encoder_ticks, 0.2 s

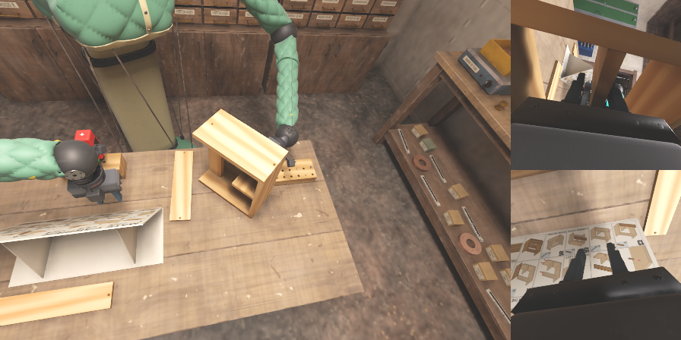R joints 75 63 -111 129 62 -69 94, 510 -278 150, 0 0 -100, 36 93 0, 40. L joints 14 46 -43 102 -36 39 -14, 649 132 155, 24 -97 0, 0 0 100, 40. Torso joints 889. Base. Camera 950 -182 868, -35 39 -85, 58 80 13
2905,2764,788,3520,2748,1263,3118,40,2205,2572,1564,3206,1642,2494,1883,40,889,0,0,2048

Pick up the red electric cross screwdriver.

2905,2764,788,3520,2748,1263,3118,40,2172,2606,1599,3209,1671,2528,1862,40,889,0,0,2048
